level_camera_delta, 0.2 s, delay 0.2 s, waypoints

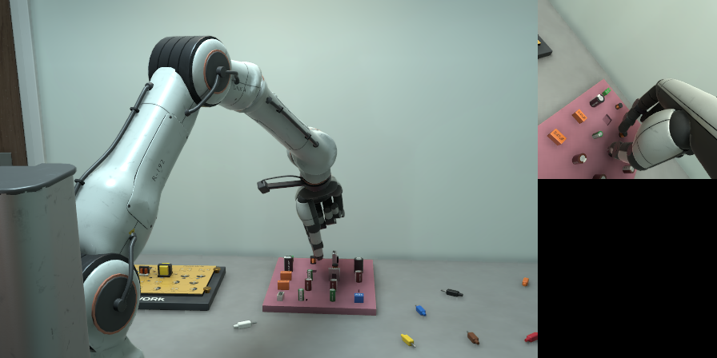R 105 492 1416, 20 98 3, -5 -2 100, 6, tips 29 44 178, 29 86 178, 8 57 91, -14 54 83, -30 53 77. Base. Camera 593, -1 23 97, 100 3 0

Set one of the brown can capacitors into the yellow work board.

R548505494500501502501t501500500i500500500m500500500r499499501l501500500 B500500500
